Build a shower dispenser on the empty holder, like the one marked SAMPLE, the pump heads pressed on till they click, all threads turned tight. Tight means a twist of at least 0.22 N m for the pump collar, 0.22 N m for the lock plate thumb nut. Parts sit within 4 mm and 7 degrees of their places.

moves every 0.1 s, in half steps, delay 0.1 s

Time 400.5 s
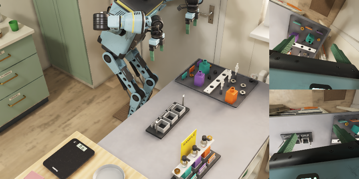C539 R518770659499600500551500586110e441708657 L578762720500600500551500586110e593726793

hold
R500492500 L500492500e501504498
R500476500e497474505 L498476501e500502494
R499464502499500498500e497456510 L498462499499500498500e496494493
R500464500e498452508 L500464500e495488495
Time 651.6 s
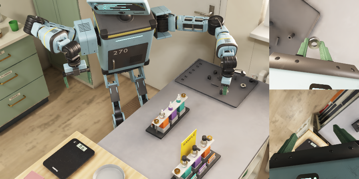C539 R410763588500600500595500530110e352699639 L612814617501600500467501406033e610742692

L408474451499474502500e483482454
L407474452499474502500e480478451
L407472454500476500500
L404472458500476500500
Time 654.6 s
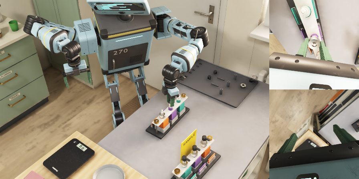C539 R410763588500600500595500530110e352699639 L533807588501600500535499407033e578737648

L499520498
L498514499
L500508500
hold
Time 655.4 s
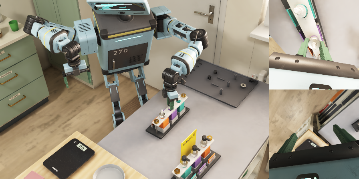C539 R410763588500600500595500530110e352699639 L533810587501600499516499401033e578738647

L499504502500602500500
L499504502500612500500
L499504502500614500500
L500504500500614500500
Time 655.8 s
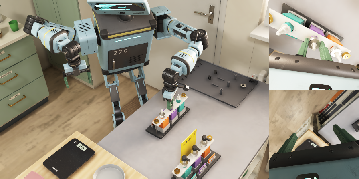C539 R410763588500600500595500530110e352699639 L533810588500600499441500419033e578740648

L500504500500614500500e500502500
L500504500500614500500
L500504500501614498500
L501504498500614500500
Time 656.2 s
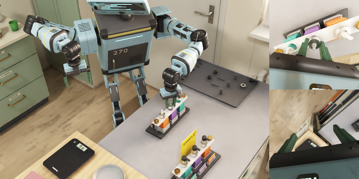C539 R410763589500600500595500530110e352699639 L533811588500600500400500491033e579741648

L501504498500614500500
L499504498498614499500
L499504498498614499500
L499504498500614500500e497498497
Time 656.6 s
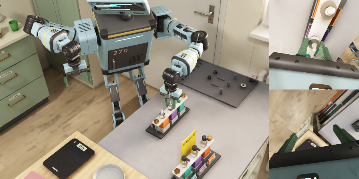C539 R410763589500600500595500530110e352699639 L534811588500600500428500569033e579742648

L499504498501614498500
L496504499498614499500
L496504499498614499500
L496504499500614500500
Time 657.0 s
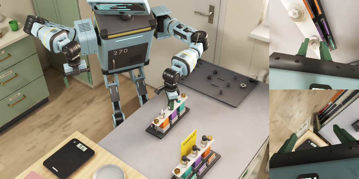C539 R410763588500600500595500530110e352699639 L534811587501600500504500600033e579743648

L496504499500614500500
L496504499500614500500
L496504501500614500500e500502500
L496504501500614500500
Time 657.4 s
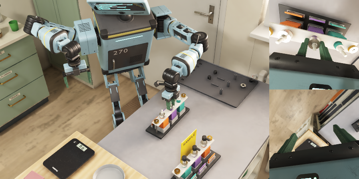C539 R410763588500600500595500530110e352699639 L534811587501600500571500571033e579744648

L496504501500614500500
L496504501500614500500
L498504501500610500500e500500500
L498504501500592500500
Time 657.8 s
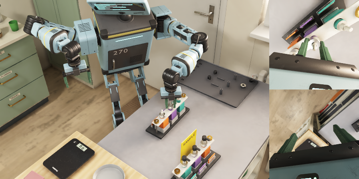C539 R410763588500600500595500530110e352699639 L533811587500600499600500494033e579744648

L498504501500570500500
L498504501500538500500
L498504501498514499500
hold
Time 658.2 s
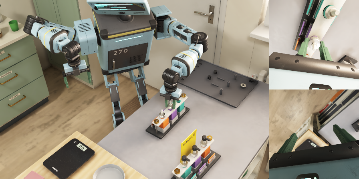C539 R410763588500600500595500530110e352699639 L533811587500600499588499453033e579744648

L499504502500500500500
L499504502500496500510
L499504502500474500509
L500500500500446500500
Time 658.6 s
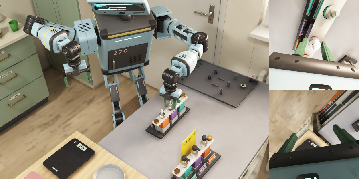C539 R410763588500600500595500530110e352699639 L533812587500600499592499460043e579744648

L500498500500418500500
L498500499500398500500e498494499
L498500499500390500500
L500498500499388502500
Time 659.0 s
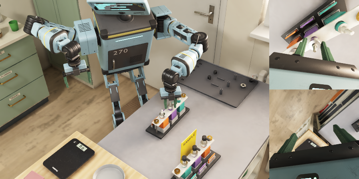C539 R410763588500600500595500530110e352699639 L533811587501600499595499530042e579744648

L502500501499388502500
L502500501499388502500e500492500
L500500500500386500500
L498498499500386500500
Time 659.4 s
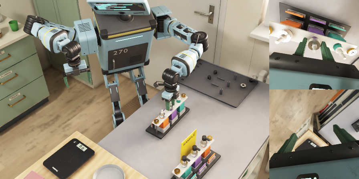C539 R410763588500600500595500530110e352699639 L533811587501600499540501592042e579743648

L500500500499388502500
L502500501499388502500
L502500501500388500500
L500500500500388500500e497492497
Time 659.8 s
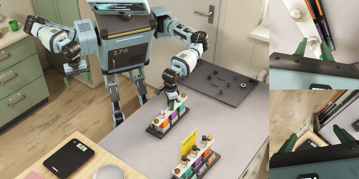C539 R410763588500600500595500530110e352699639 L533811587501600499458501591042e579743648

L498500499499388502500
L500500500499388502500
L500498500500386500500
L500500500500386500500
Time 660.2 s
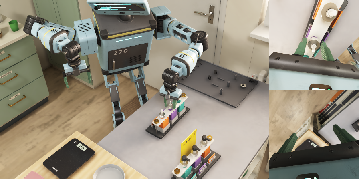C539 R410763588500600500595500530110e352699639 L533811587501600499404501528042e579742648

L500500500500388500500e498490499
L500500500500388500500
L500498500499388502500
L500500500499388502500
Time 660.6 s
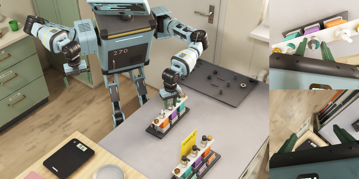C539 R410763588500600500595500530110e352699639 L533811587500600499416500446042e578740648

L500500500500388500500
L500500500500390500500e496490499
L500500500500408500500
L500500500500436500460
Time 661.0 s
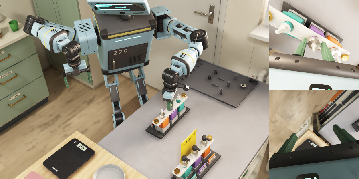C539 R410762588500600500595500530110e352698639 L533811587501600499478499402042e578739648

L502504501500488500460
L500500500500540500465
L500500500500580500500
L501500498500604500500
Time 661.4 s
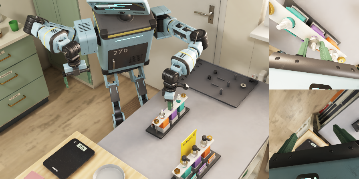C539 R410763588500600500595500530110e352699639 L533811588501600499459500409034e578740648

L501500498500612500500
L501500498500612500500e500500500
L501500498500612500500
L501500498500612500500
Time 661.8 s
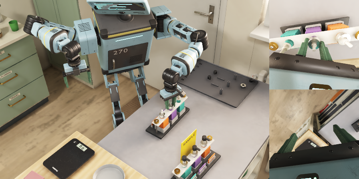C539 R410763589500600500595500530110e352699639 L533811588500600500405500470033e578741648

L499500498500614500500
L499500498499614498500
L499500498498612499500
L499500498500612500500e500498500
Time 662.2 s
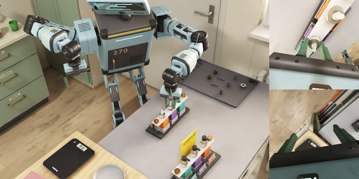C539 R410763589500600500595500530110e352699639 L533811588500600500415500552033e579742648

L497500497500614500500
L496500499500614500500
L496500499500614500500
L496500499500614500500
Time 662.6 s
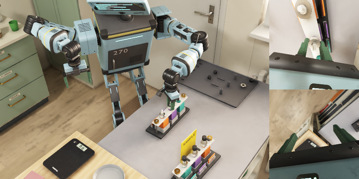C539 R410763588500600500595500530110e352699639 L534811587501600500483500599033e579743648

L496500499498614499500
L496500501498612499500e500496500
L496500501500612500500
L496500501500614500500
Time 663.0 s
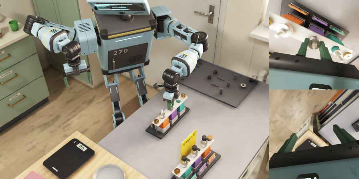C539 R410763588500600500595500530110e352699639 L534812587501600499563500578033e579743648

L496500501500614500500
L498500501500614500500
L497500503500614500500
L497500503501608498500
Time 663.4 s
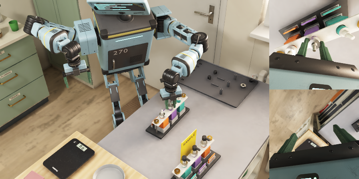C539 R410763588500600500595500530110e352699639 L533812587500600499599500514033e579744648

L497500503501592498500e498496499
L499500502500568500500
L499500502500538500500
hold
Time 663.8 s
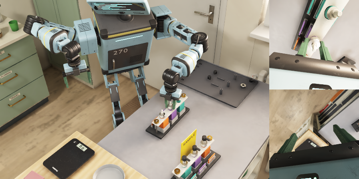C539 R410763588500600500595500530110e352699639 L533812587500600499589500455033e579744648

hold
hold
L499500502501474498510
L499500502500444500509
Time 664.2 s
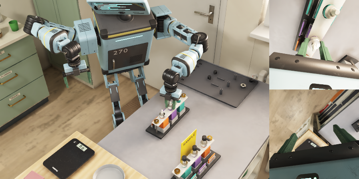C539 R410763588500600500595500530110e352699639 L533812587501600499591499460043e579744648

L499500502500416500500
L500500500500398500500
L500500500500390500500e497490497
L500500500499388502500
